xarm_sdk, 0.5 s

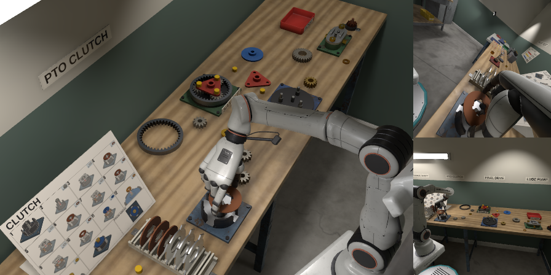R 454 221 116, 0 2 -100, -33 94 2, 67, tips 21 7 176, 22 128 178, 9 63 94, -14 59 84, -31 57 76. Base. Camera -159 778 1275, 53 -42 -73, -62 -78 0
arm.set_servo_cartesian([453.8, 220.6, 116.2, 178.7, 0.3, -160.5])
arm.set_gripper_position(419)
arm.move_thumb(20.9, 7.0, 176.3)
arm.move_index(22.0, 127.9, 178.1)
arm.move_middle(9.0, 63.0, 93.7)
arm.move_ring(-14.3, 58.9, 84.4)
arm.move_little(-30.6, 57.5, 75.9)
base.move(0.0, 0.0, 0.0)

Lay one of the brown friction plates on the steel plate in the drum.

arm.set_servo_cartesian([471.9, 226.3, 75.9, 178.7, 0.4, -160.5])
arm.set_gripper_position(325)
arm.move_thumb(21.5, 12.2, 176.4)
arm.move_index(21.6, 122.3, 178.1)
arm.move_middle(9.0, 63.1, 93.6)
arm.move_ring(-14.6, 59.3, 84.0)
arm.move_little(-29.9, 57.4, 75.8)
base.move(0.0, -0.1, 0.0)
